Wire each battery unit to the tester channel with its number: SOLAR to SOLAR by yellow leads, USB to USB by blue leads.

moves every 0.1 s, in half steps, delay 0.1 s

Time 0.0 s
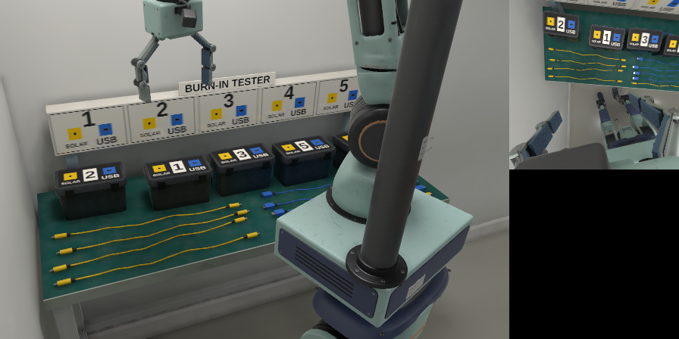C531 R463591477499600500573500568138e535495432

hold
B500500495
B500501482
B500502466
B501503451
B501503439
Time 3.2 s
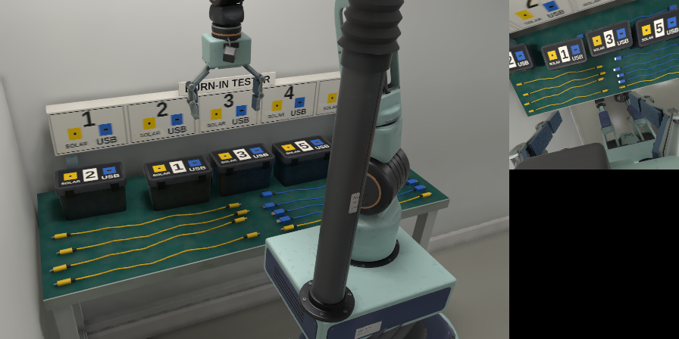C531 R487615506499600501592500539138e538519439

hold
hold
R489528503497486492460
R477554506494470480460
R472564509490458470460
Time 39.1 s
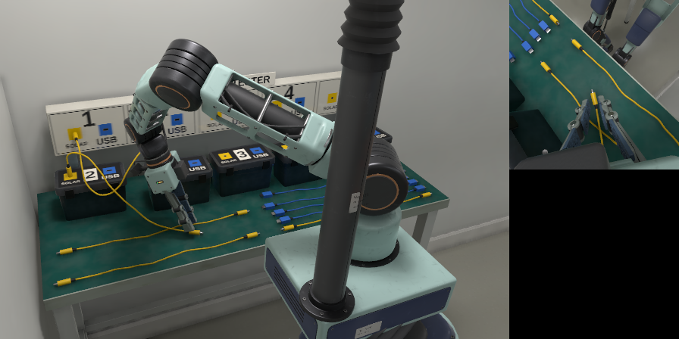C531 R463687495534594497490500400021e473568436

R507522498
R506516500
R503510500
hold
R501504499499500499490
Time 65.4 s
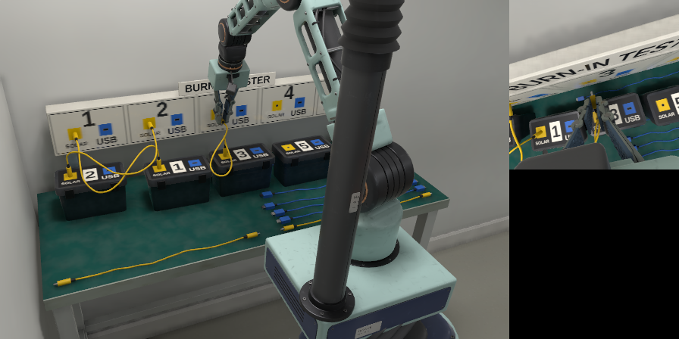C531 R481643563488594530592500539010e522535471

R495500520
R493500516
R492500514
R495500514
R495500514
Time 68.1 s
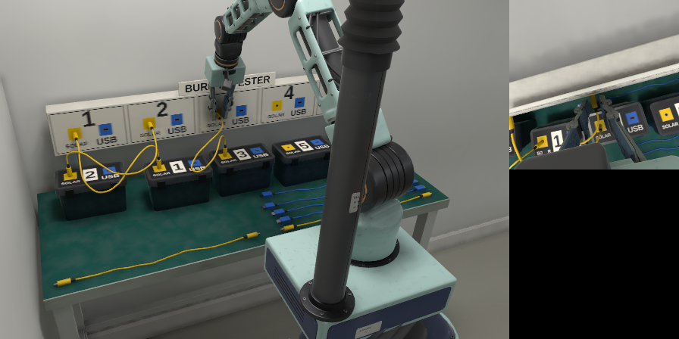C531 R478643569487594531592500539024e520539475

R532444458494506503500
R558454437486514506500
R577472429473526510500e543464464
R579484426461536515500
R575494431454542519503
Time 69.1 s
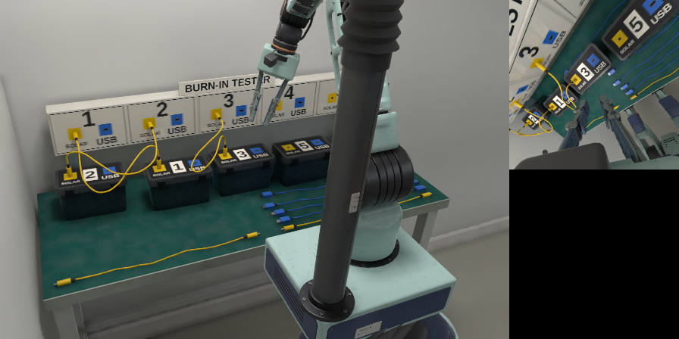C531 R508632541473596493596526486027e539528467

R581524445451544519500
R580536452452544521500
R574554469454544519500
R566574489454544519500
R548588505454544519500
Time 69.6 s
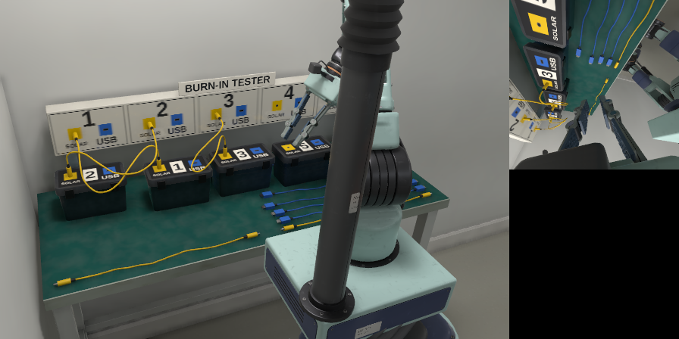C531 R532641526445578469571523433027e551534480

R535598506455544518500
R521608504463536515500
R506616500475526509500
R489614495486514506500e515590551
R473600488496506501500
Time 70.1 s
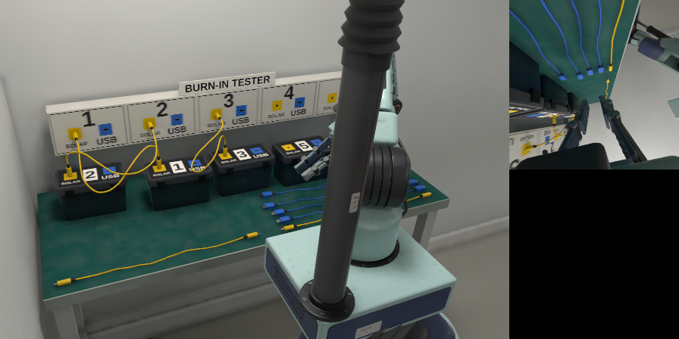C531 R540665527425557467542503410027e564561503

R464576485
R464554485
R474530492
R489512495
R497502497
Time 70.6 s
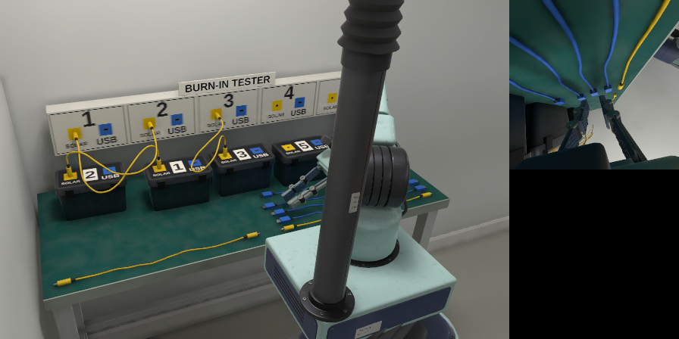C531 R532687524422554468538500408027e562573509

hold
hold
R494508497
R487518493499498499500
R481522493
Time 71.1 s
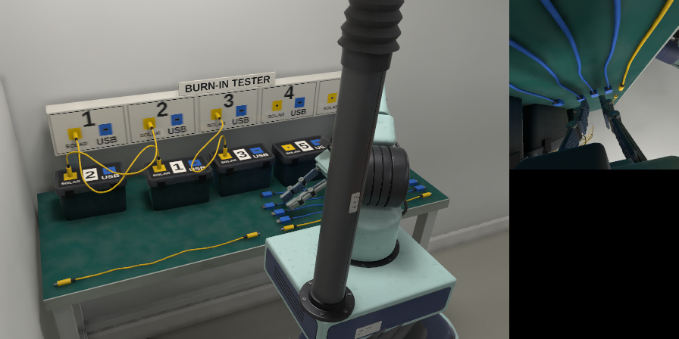C531 R532688523423554468538500408027e562574510

R481520493
R483514492
R486510495
hold
R499504499
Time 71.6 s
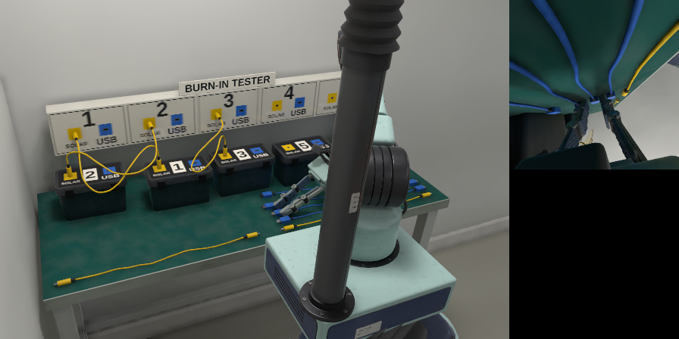C531 R527692521423555467539499408027e560576511

R499504499500500500473
hold
hold
hold
hold
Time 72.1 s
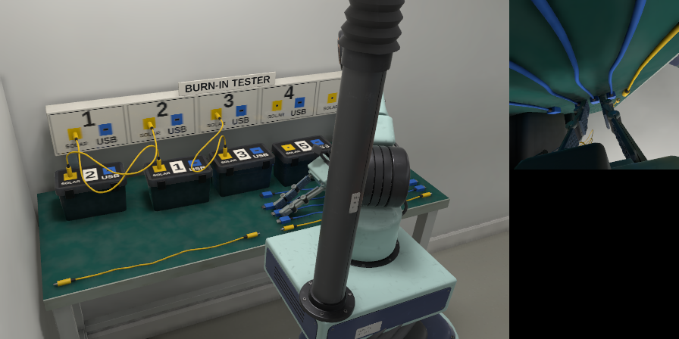C531 R527692521423554467539500408026e560576511

hold
hold
hold
hold
hold
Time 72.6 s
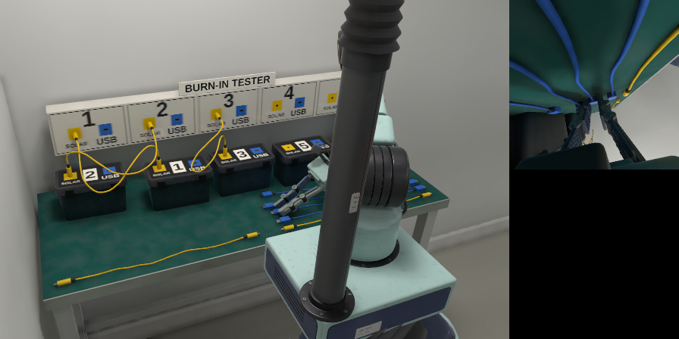C531 R527692521423554468539500408017e560576511

R497470494
R493434490
R488402489
R484386488500498500500e474408452
R473378488
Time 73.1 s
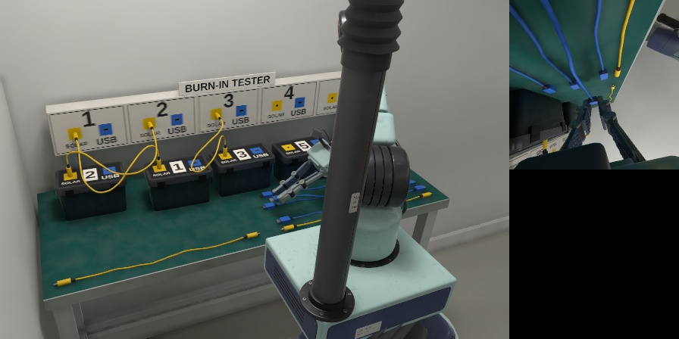C531 R525677519423555468539500408017e558565506

R457380481
R437390476
R419406472
R399428466
R388450461
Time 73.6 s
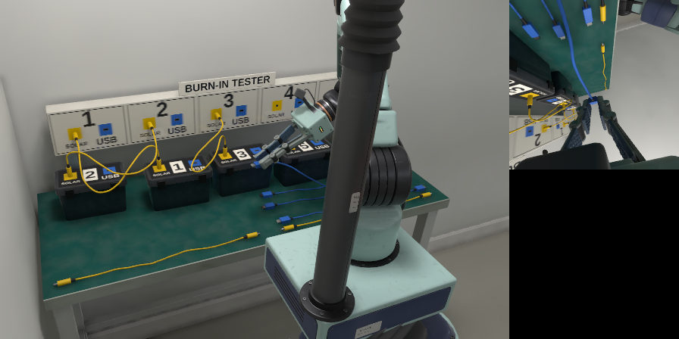C531 R512650514423555467539500408017e549540487

R379464458
R378468457
R380472454
R383476454
R382478453
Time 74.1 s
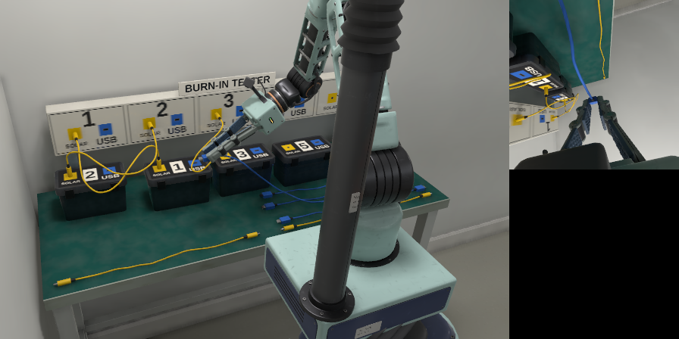C531 R476638501423555467540500408017e540531473

R380480451501500499500
R383480451511492494500
R383480454524482490500
R389480454538470484500
R399480458549464481500
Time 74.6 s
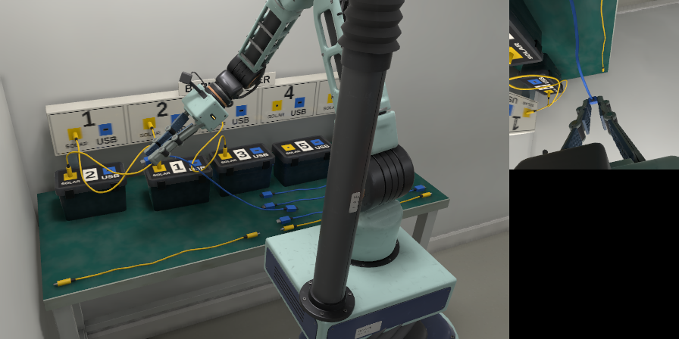C531 R444633487430563466549508413017e531527462

R403480459553460479500
R404482458555460478500
R400488457555460478500
R403498459555460478500e423522450
R420524470553460476500
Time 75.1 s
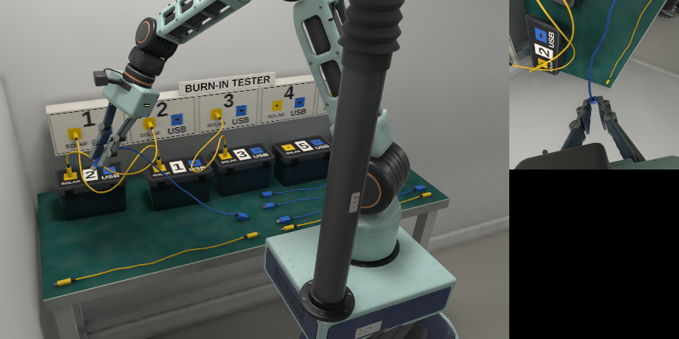C531 R418628475456588483580530448017e518527449

R443548481552460478500
R487568507553460479500
R526576533555458478500
R539572557555458478500
R530562576553460476500
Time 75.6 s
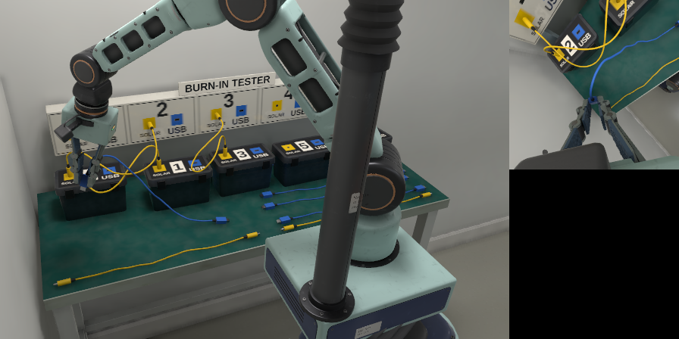C531 R411643476476595518597525498017e501534436

R514552589552460475500
R505542602550464476500
R494534616536474482500
R485526625520484491500
R485520619508494497500
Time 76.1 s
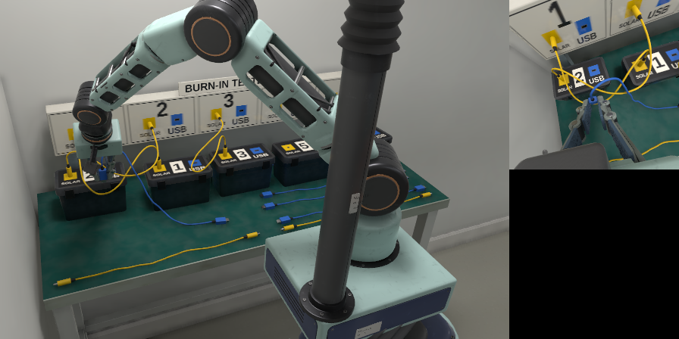C531 R411654501482585549594501534017e489545431

R488514599
R491510572
R495506548
R499502524
hold
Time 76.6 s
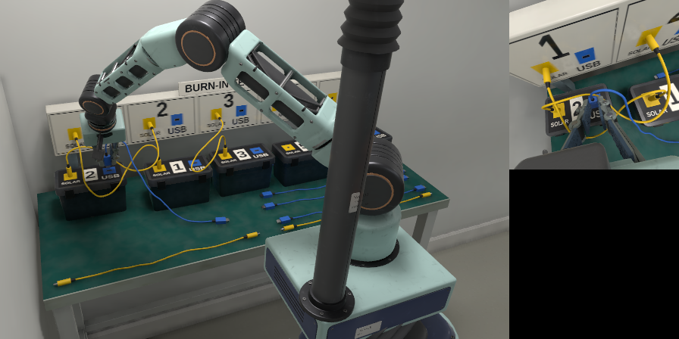C531 R407657522482584551594499535017e484553444

hold
hold
hold
hold
hold
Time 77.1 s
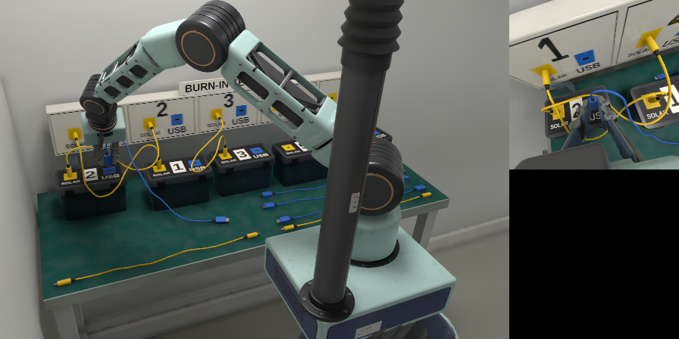C531 R407657522481584551594499535017e483554445

hold
hold
hold
hold
hold
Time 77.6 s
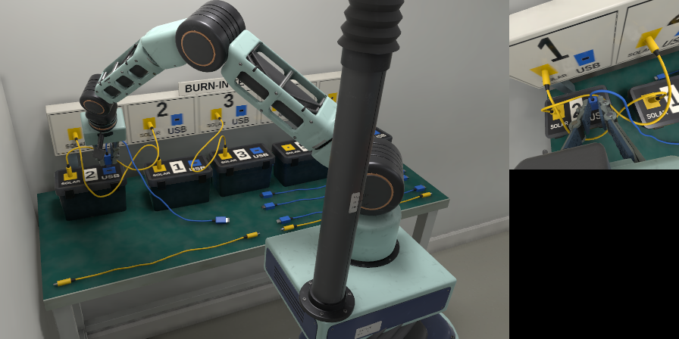C531 R407657522481584551594499535017e483554445

hold
hold
hold
hold
hold
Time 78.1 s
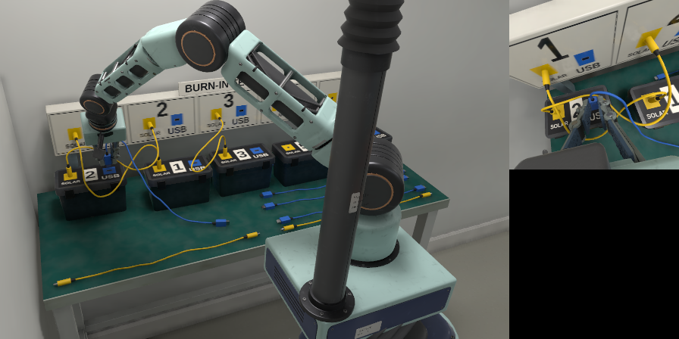C531 R407657522481584551594499535017e483554445

R500506500
R500512500503498500500
R500514500
R501512499
R500512500
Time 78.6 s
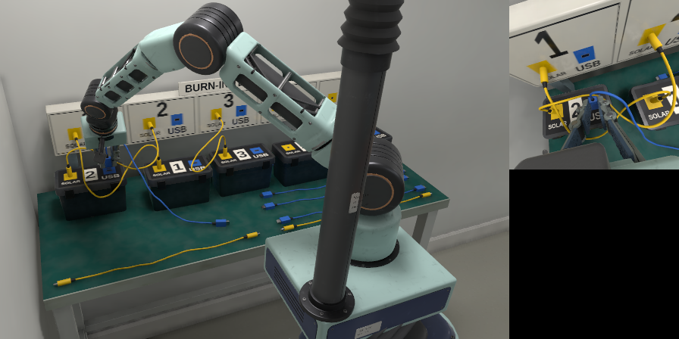C531 R407659522481583552593499536017e483555444

R500514500
R500516500
R500518500
R500524500
R500530500
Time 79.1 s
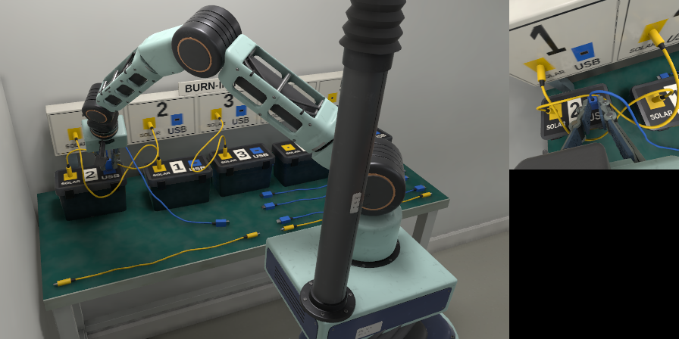C531 R407661522480583553593499536017e482556444

R500536500
R500538500
R500540500
R501536501
R500518500
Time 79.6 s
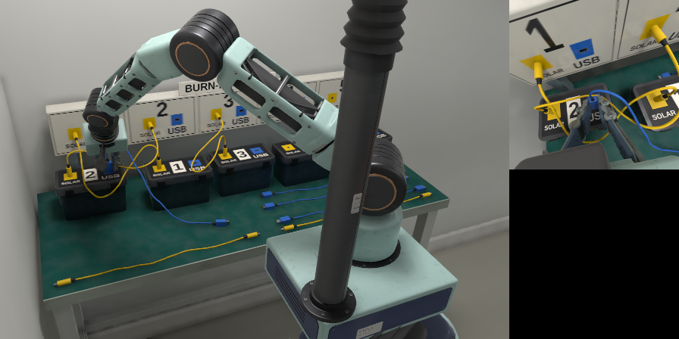C531 R407662522480582553593499536017e481557443

R500506500
R500500500
R500496500
hold
R501494499
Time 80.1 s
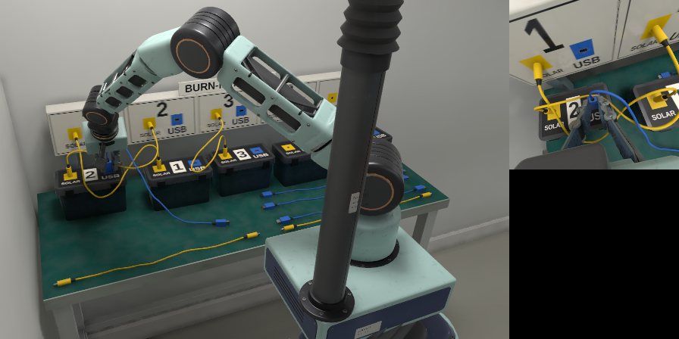C531 R407662522481583552593499536017e481556444

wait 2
R501496499500502500513
hold
R501496499
hold
R504490490
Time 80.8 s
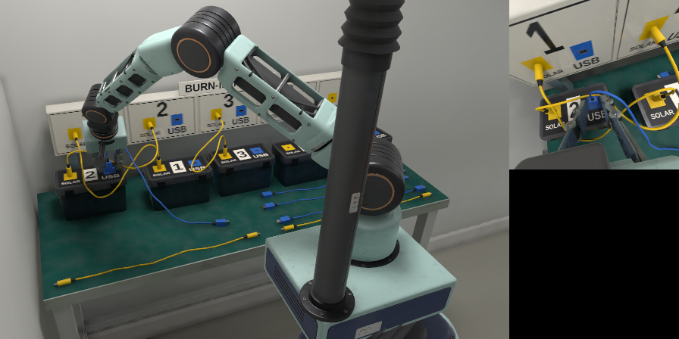C531 R407661522481583552594499535030e482556444

R511472472
R520458447496500499500
R530458426489500495500
R535466414480500492500
R537474413473500491500
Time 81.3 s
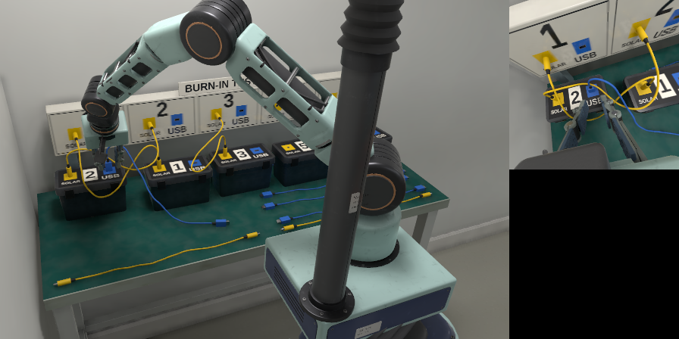C531 R412654512482586549594499535030e487547439

R534482422473500491500
R527486434479500490500
R518494456487500493500
hold
R501500496
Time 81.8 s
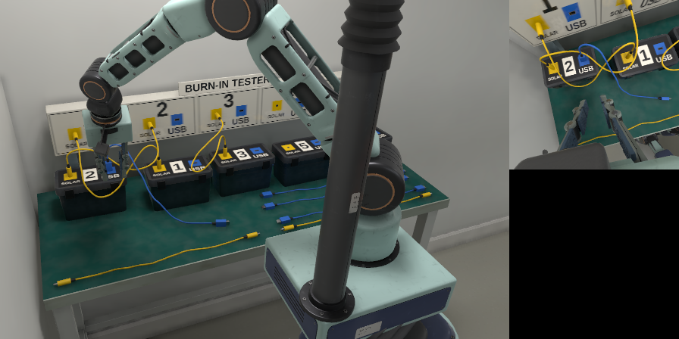C531 R420649493488594532593499536030e496539439

R500500500
hold
R515504490500504500500
R542512471501512499500
R562516465504530499500
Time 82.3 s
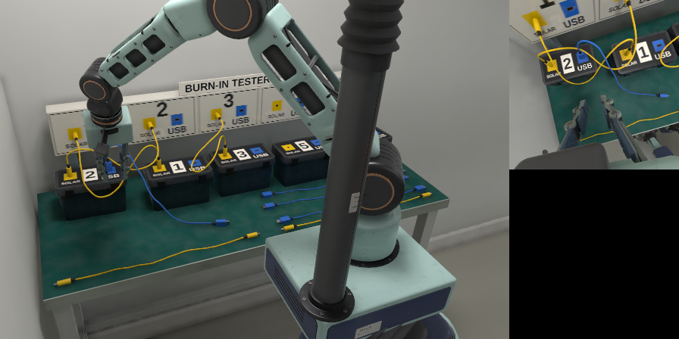C531 R421650492489594531594499535030e497538439

R567518470506552497500
R568516485507566496500
R568514496508572494500
R568510504508572494500
R565510510508572494500
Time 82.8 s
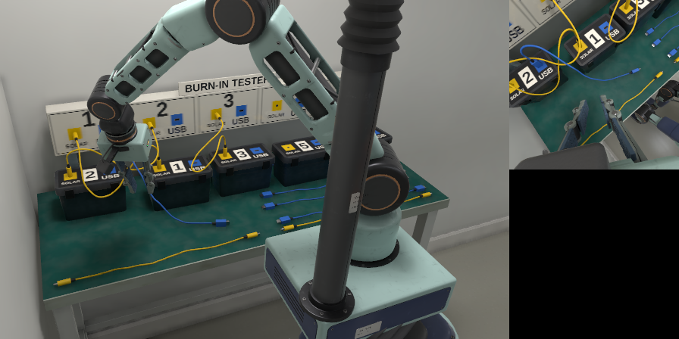C531 R439654486508593537599497488030e496537428

R563510516508570494500
R565510519507572493500
R565508521507572496500
R563510524507570496500
R566514524508570494500
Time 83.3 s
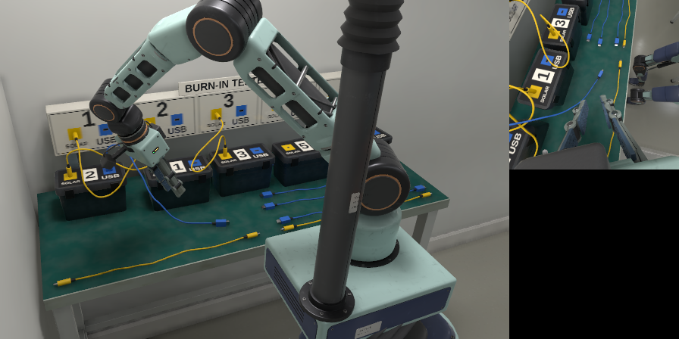C531 R455656490533590530574495433030e490543428

R563518524508570494500
R564532523507564496500
R565558521506552497500
R554582519503536497500
R527598518501516499500
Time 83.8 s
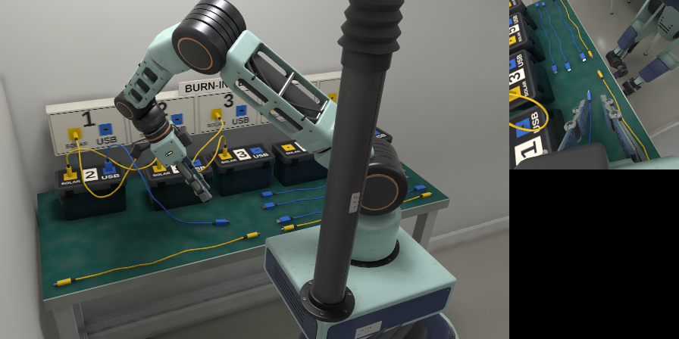C531 R474665497550587508516500401030e483552436

R505592521
R495566528
R498538526
R499514513
hold
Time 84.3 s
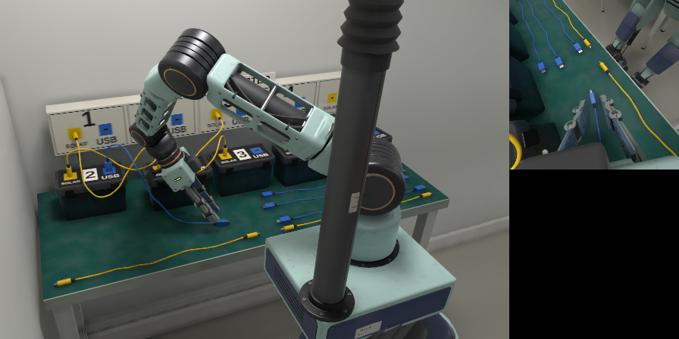C531 R477685503551586504508500400030e476566445

hold
hold
R511498500499500524496
R523498500497502550500
R530500501494502564500
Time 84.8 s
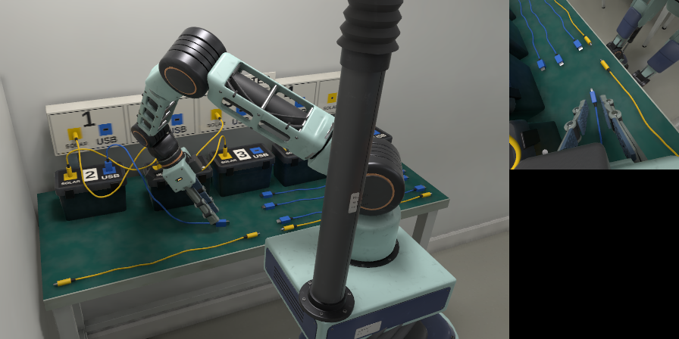C531 R477685504545589504509500400028e478563446

R523506500495502559500
R514514500498502540500
R506518500500500520500
R500516494499500507500
R501504490
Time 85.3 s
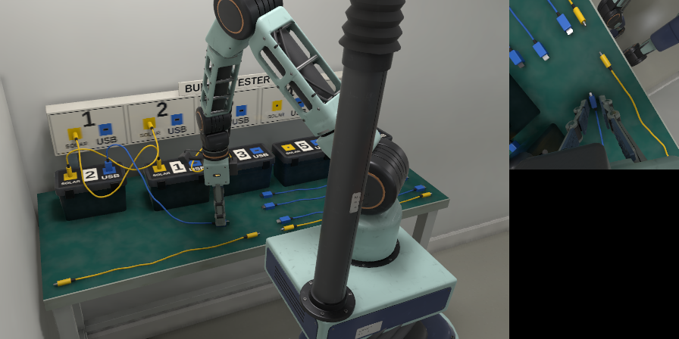C531 R483688504504600501508501400026e498544460

R501498487
R501496484
R503498483
R503500483
R501502482
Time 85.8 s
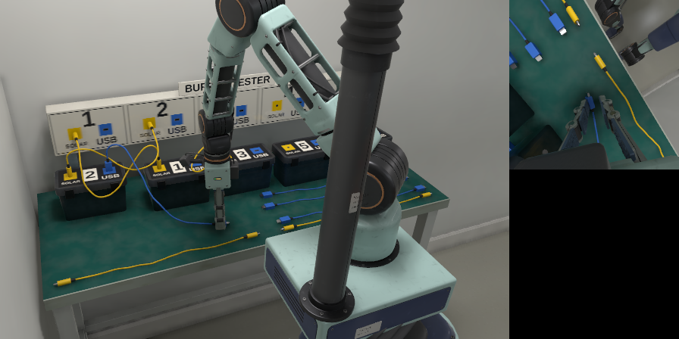C531 R483688500504600501507500400026e499543459

R501504482
R500504486
R498500490500500497500
R494490497500500486500
R489482506501500470500
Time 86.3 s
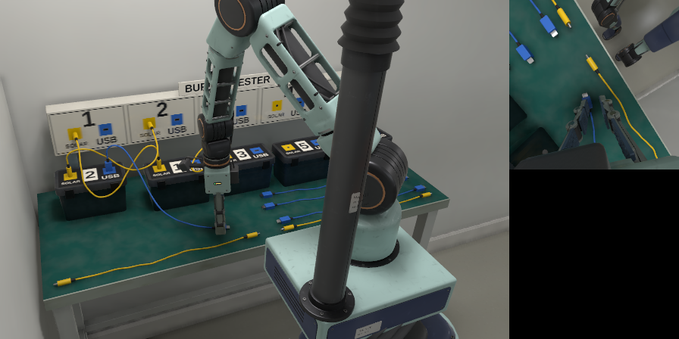C531 R483689496504600500507500400026e498542456

R482484510503498456500
R478492515505498449500
R476496519506500448500
R478498517505500452500
R487500510504500470500
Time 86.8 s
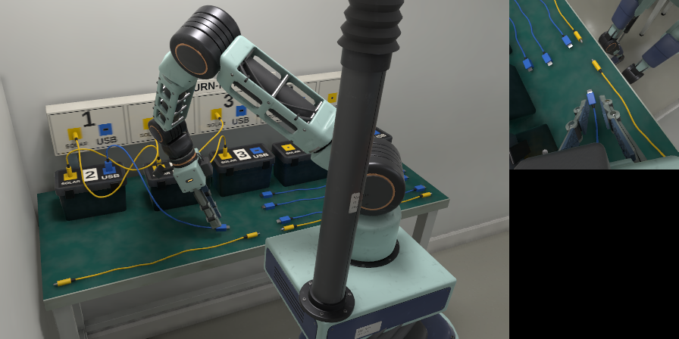C531 R479685498537593503508500400026e479559443

hold
R501500501
hold
R500502500
R504510499499500499500
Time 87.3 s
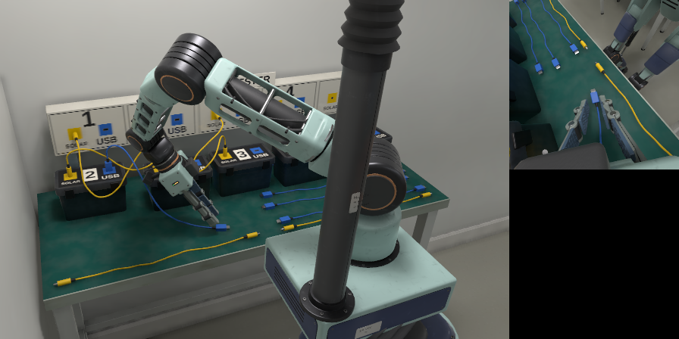C531 R477685500553585505508501400026e475567442

R510518498497500500500
R511524500
R514524500
R511522500
R508516500
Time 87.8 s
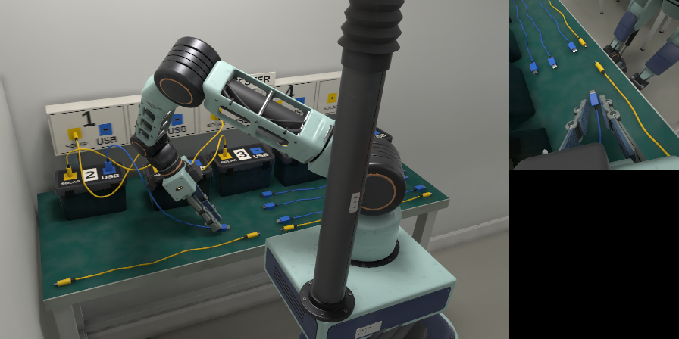C531 R479690500553585504508500400026e474569443

R506508500
hold
hold
R503506500499500499474
hold
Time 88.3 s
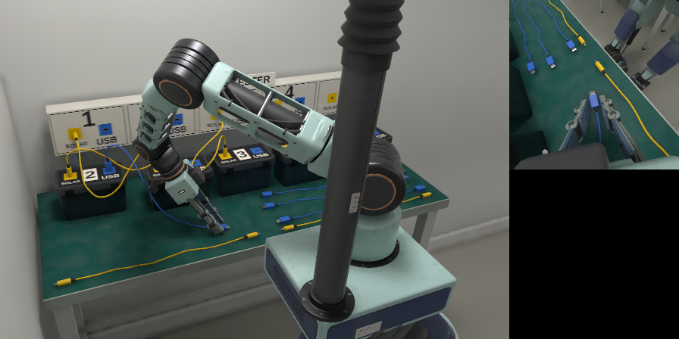C531 R480691500552585504508500400026e474570443

hold
hold
hold
hold
hold
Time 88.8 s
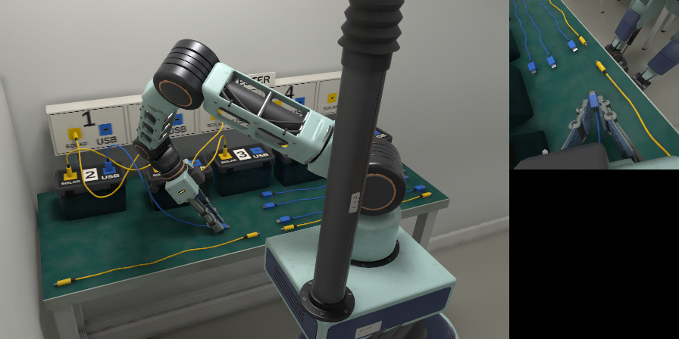C531 R480691501553585504508500400017e473570443

hold
R505478489
R510448479
R512422467
R513410457
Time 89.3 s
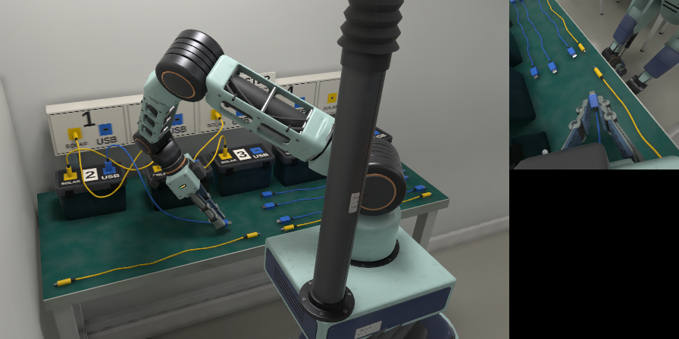C531 R481684498552585504508500400017e475565441

R505394472501494499500
R494382497500484497500
R482386524499466499500
R473394546500450500500
R466400556501438499500
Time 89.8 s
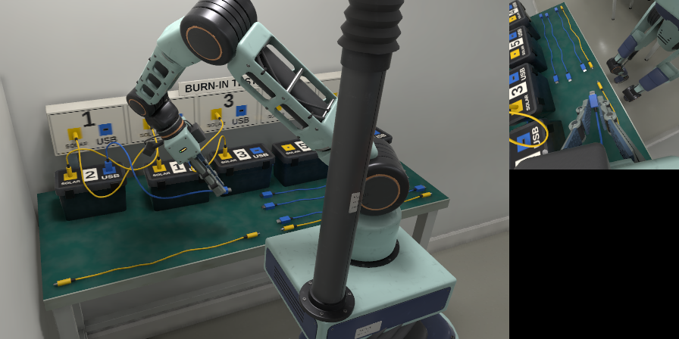C531 R480655496550585513526500404017e488546431

R464414560501434499500
R463428561501434499500
R466442561501434501500
R467456563501434501500
R470468563501432501500
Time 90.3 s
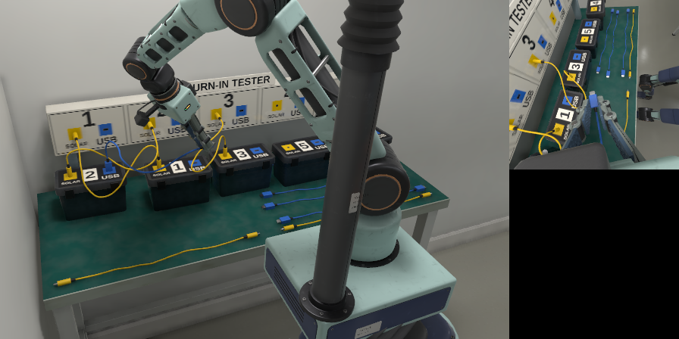C531 R471635512533585540577501436017e501534429

R469484561501432501500
R471498559500436503500
R473508557500434503500
R477516553500434503500
R480522553500434503500
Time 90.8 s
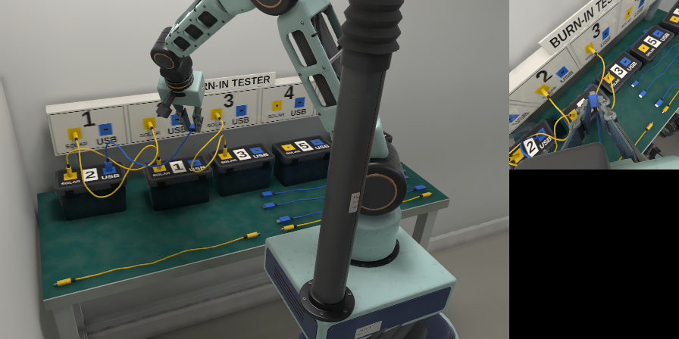C531 R463633528503585553600501493017e511528435

R478526554500436503500
R476528563500446503500
R476532566500458503500
R480530553500478503500
R487526537
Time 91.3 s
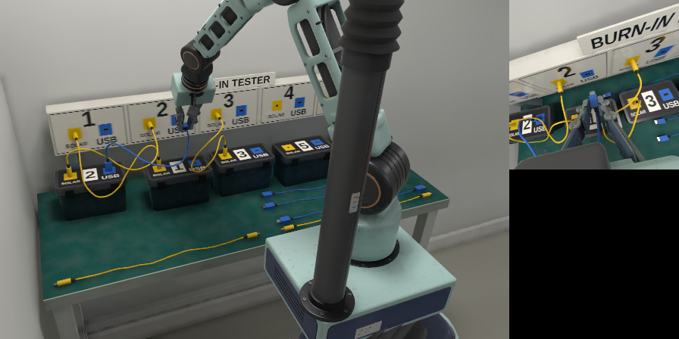C531 R457640544477585548592502540017e517529453

R492514514
R497504506500500500500
R500500500
hold
hold
hold
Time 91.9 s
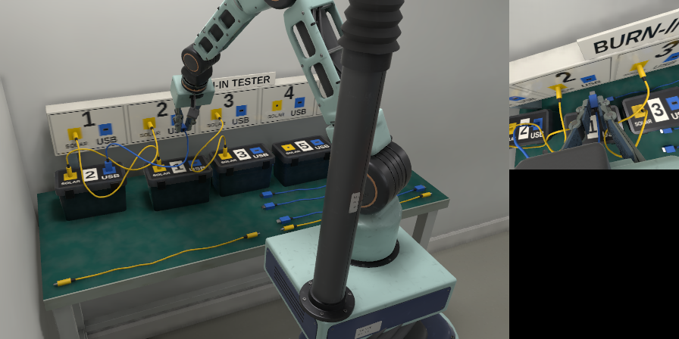C531 R455643547476584548591503541017e516531458

R496498510500498500500
R490498521
R488500527
R492502526
R492500520
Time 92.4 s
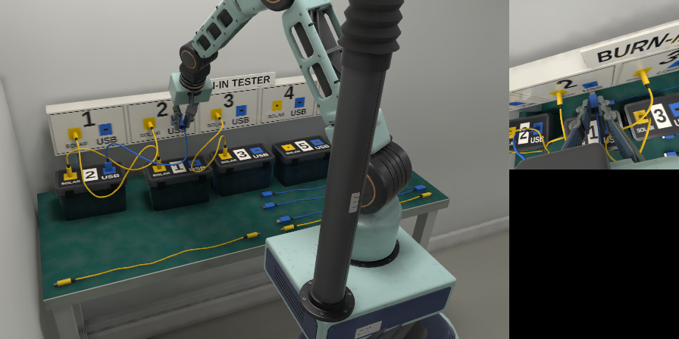C531 R454642551476585548591503541017e515533461

R493498516
R495500514
R495500514
R495500514
R493500516501500501500
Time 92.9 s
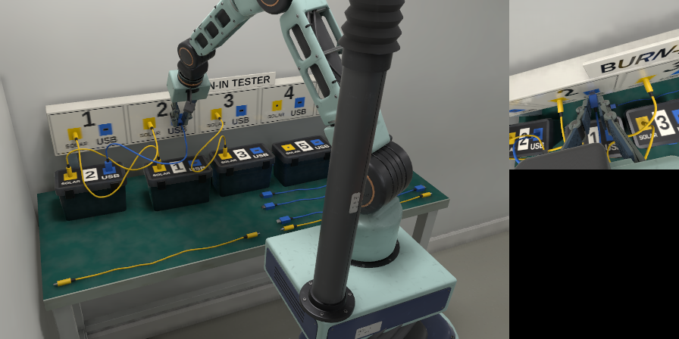C531 R452642555476585547591503542017e514535464

R492500523
R488500530
R485500536
R485500538
R485500538
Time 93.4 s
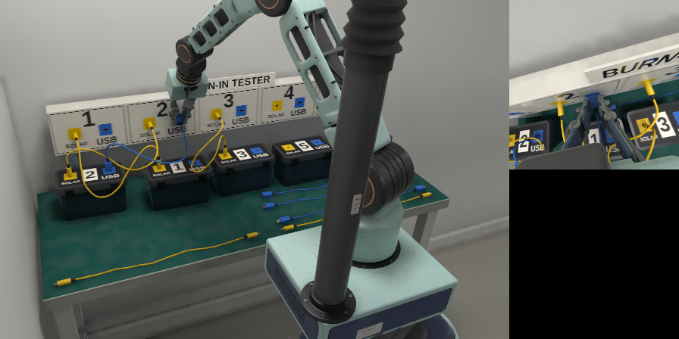C531 R451642556477586546591502541017e514537467

R485500536
R492500520
R497500506
R500500500
R503500497
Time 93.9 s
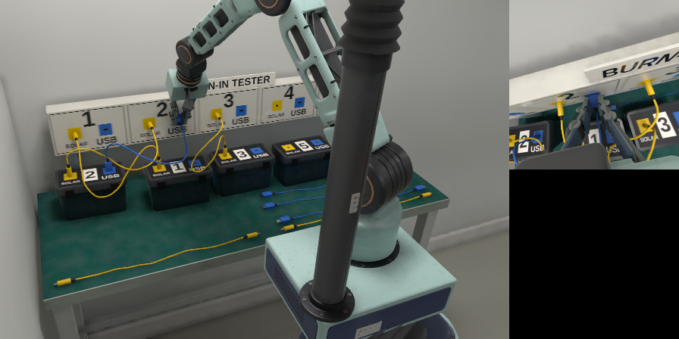C531 R451643556476585547591503541017e514536466

hold
hold
R503498497500500500513
hold
hold
